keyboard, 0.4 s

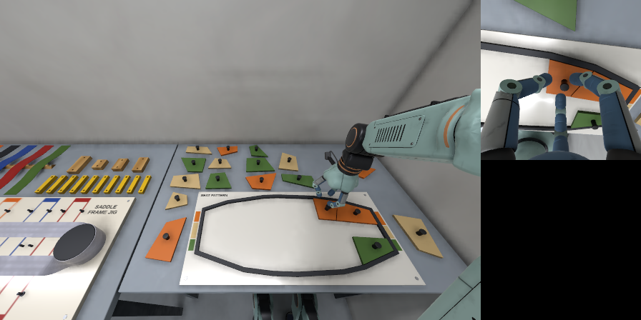R 306 495 300, 0 100 0, 92 0 -40, 31, tips 0 -23 147, 20 11 147, -21 12 147. Base. Head 0 46. Camera 562, 0 72 70, 100 0 0

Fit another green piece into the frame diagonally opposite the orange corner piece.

> a35 w73 q14 x1
